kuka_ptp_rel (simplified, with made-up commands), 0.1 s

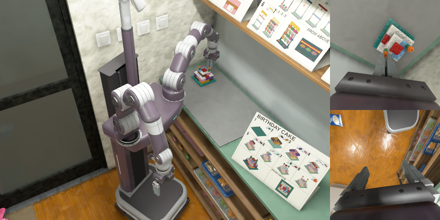R joints 14 5 36 118 0 21 -14, 325 -253 966, 0 0 -100, 0 100 0, 94. L joints 96 46 16 71 0 47 -6, 9 682 946, 0 1 -100, -100 1 0, 8. Torso joints 752. Base. Camera 821 -866 2231, -44 56 -70, 80 60 -2

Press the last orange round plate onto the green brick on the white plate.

L: PTP_REL {A1 0.00, A2 0.19, A3 0.07, A4 -0.07, A5 -0.01, A6 -0.19, A7 0.01}
L: GRIP(0.0)
